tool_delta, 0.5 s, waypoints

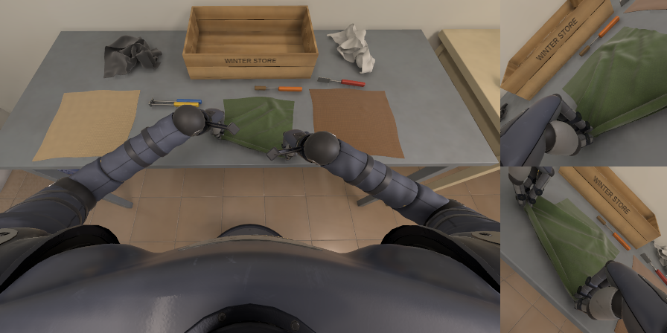R 122 572 297, 0 100 -7, -16 6 98, 0, tips 15 41 125, 23 51 126, 4 48 126, -12 47 122, -28 49 109. L -106 574 379, 0 100 -3, -22 -3 -98, 0, tips 15 -40 125, 23 -51 126, 4 -49 126, -13 -48 122, -28 -49 109. Base. Head 0 66. Camera 596, 0 91 41, 100 0 0

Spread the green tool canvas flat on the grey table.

R499500500500500500500t501519493i497488495m501494497r500500500l500500500 L499499500500500500536t500520499i498478500m500478500r500476500l500477500 B500500500
